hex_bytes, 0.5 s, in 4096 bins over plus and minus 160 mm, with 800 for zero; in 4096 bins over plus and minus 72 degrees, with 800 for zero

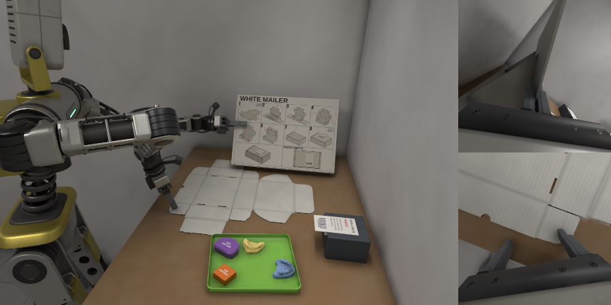R -211 624 996, 29 95 12, 39 -1 -92, 90. L 62 460 1326, 98 -3 -17, -16 -49 -86, 3. Base. Camera 641, 0 41 91, 100 1 0

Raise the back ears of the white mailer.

C968DA8487C36CB9675CC7FE805805800800800FF1800800800
